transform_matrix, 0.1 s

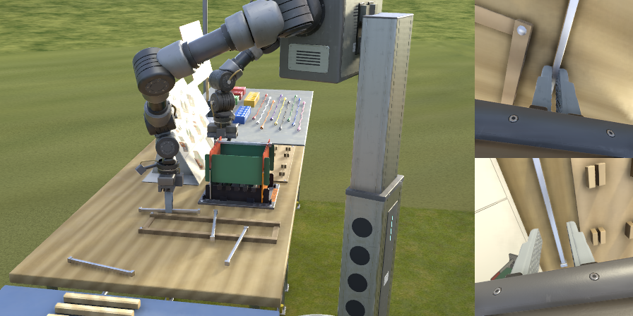R 525 -174 52, 0 0 -100, -93 -36 0, 34. L 452 271 10, 0 0 -100, 46 -89 0, 7. Base. Camera -553 1608 708, 47 -83 -31, -87 -50 1
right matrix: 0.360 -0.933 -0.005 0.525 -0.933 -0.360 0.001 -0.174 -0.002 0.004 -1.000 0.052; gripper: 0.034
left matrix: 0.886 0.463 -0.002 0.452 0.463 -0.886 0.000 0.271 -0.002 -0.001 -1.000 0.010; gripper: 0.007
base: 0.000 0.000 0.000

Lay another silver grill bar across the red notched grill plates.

left matrix: 0.886 0.464 0.000 0.451 0.464 -0.886 0.001 0.272 0.000 -0.001 -1.000 0.017; gripper: 0.000
